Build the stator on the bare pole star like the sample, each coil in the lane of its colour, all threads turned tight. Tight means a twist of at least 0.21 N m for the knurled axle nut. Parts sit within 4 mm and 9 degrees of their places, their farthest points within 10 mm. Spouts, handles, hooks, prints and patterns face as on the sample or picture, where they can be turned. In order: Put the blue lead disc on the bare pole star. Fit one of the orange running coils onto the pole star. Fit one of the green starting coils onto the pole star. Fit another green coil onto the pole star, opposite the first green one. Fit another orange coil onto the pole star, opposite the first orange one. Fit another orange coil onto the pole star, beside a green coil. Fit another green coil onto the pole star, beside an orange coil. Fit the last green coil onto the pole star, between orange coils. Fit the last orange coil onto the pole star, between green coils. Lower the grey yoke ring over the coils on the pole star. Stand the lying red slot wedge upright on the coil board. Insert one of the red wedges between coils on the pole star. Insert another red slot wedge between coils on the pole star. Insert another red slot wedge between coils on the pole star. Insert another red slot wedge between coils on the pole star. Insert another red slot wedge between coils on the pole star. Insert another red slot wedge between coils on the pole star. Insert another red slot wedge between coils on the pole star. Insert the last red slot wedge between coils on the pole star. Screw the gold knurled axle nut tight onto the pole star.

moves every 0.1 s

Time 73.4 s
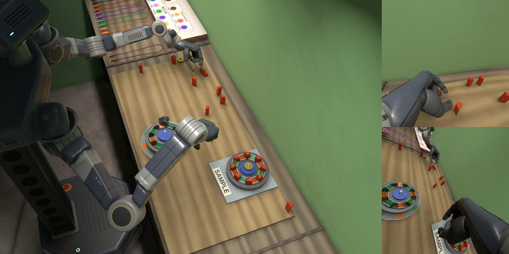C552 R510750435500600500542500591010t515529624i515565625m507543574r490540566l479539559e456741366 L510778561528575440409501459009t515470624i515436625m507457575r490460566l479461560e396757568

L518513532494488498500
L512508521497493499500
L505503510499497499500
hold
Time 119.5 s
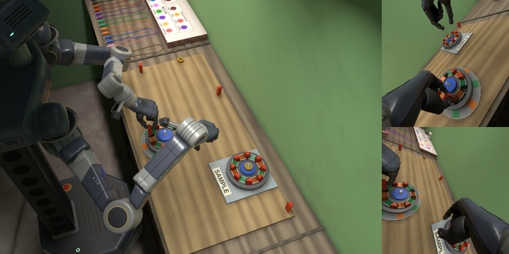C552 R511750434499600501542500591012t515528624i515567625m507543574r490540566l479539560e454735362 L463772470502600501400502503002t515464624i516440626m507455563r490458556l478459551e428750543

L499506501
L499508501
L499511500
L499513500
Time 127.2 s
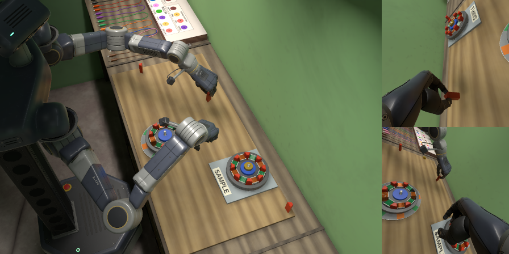C552 R511750434499600501542500591012t515528624i515567625m507543574r490540566l479539560e454735362 L521773516521594528420500560001t515465624i516441625m507456566r490459558l478459552e425736558

L468489448500479500500e516494481
L468490449500478500500m500499498r500499499l500500499e520493473
L468492449499479500500e522494465
L468494449499480501500e522494459
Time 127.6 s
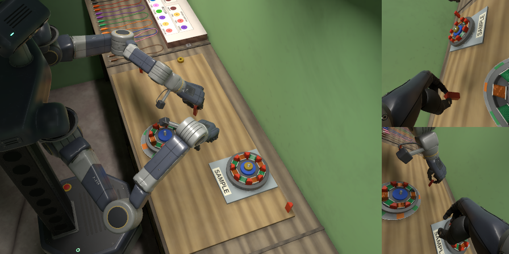C552 R511750434499600501542500591012t515528624i515567625m507543574r490540566l479539560e454735362 L505769490510594533404501529002t515465624i516441625m507455563r490458556l478458551e433734547

L468496450500482501500
L469499453500485500500
L477504466500490500500
L486508481500494500500
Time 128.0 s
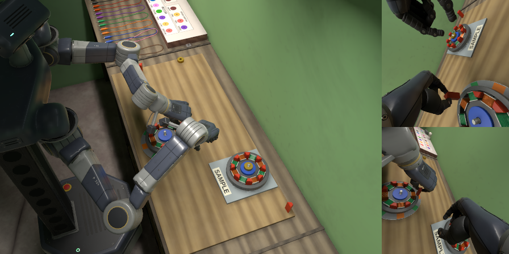C552 R511750434499600501542500591012t515528624i515567625m507543574r490540566l479539560e454735362 L493769470503594534400501507002t515465624i516441625m507455563r490458556l478458551e440733528

L493507493
hold
hold
hold
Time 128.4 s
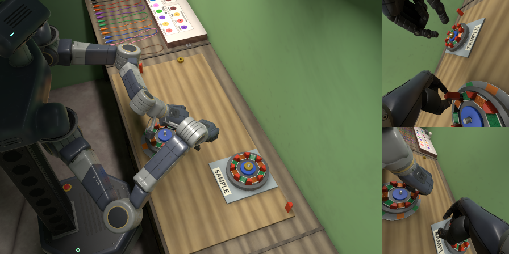C552 R511750435500600501542500591012t515528624i515567625m507543574r490540566l479539560e454735362 L491771468502594534400500505002t515465624i516441625m507455563r490458556l478458551e440734526

L499500501500498500500
L499502501500496499500
L499503501
L499504501
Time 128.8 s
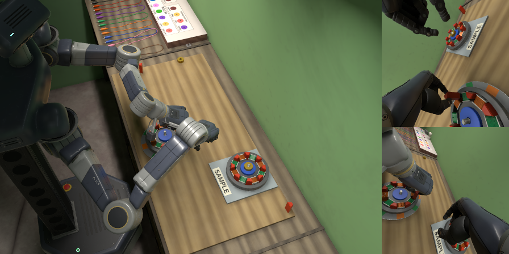C552 R511750434499600501542500591012t515528624i515567625m507543574r490540566l479539560e454735362 L492772468501594534400501501002t515465624i516441625m507455563r490458556l478458551e440735525

L498506501
L498508500
L499511500e499503500
L499514501e499503500
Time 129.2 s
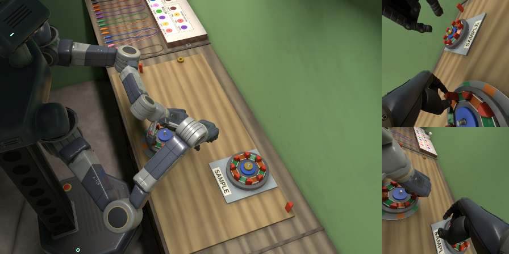C552 R511750434499600501542500591012t515528624i515567625m507543574r490540566l479539560e454735362 L492776468501594534400501501002t515465624i516441625m507455563r490458556l478458551e440737525

L498514501
L498512501
L498508500
L499505500
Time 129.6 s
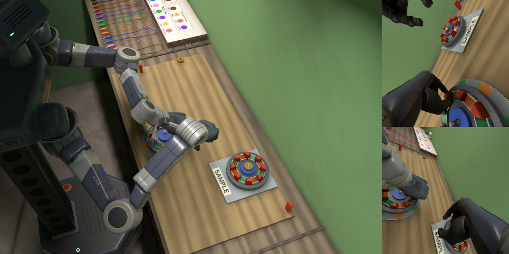C552 R511750434499600501542500591012t515528624i515567625m507543574r490540566l479539560e454735362 L491781468501594534400501501002t515465624i516441625m507455563r490458556l478458551e439739526

hold
hold
Lt502490497i502509497r500499500
L499499501t501497499i501503499
Lt500501500i500499500r500501500
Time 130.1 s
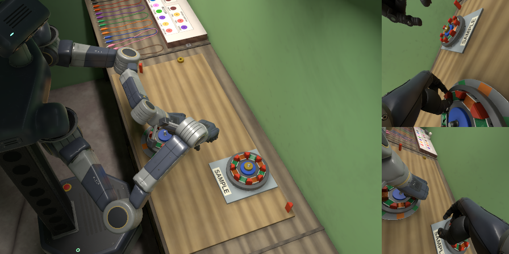C552 R511750434499600501542500591012t515528624i515567625m507543574r490540566l479539560e454735362 L491782468501594534400501501002t515465624i516440625m507455563r490457556l478458551e439739526

Lt499502500i499498500r500501500
L498498500t500503500i499497500
L498495501t500504500i499496500
L498488503t500505500i499496500m500501505r500500503l501502504
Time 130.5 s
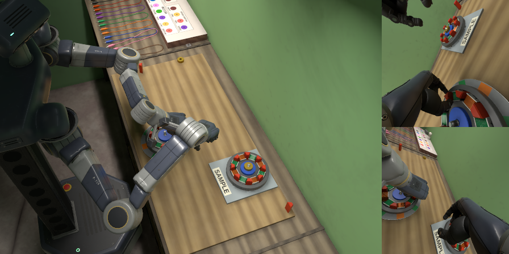C552 R511750434499600501542500591012t515528624i515567625m507543574r490540566l479539560e454735362 L491781468501594534400501501008t515469624i515437626m507455563r490458556l478458551e439739526

L496481508t500504500i500497500m500501504r500501504l500501503
L489481526499500500500m500501508r500501507l501502506
L481485544498499500500l500501503e488500544
L477491553497499500500r500501504l500500503e480504552
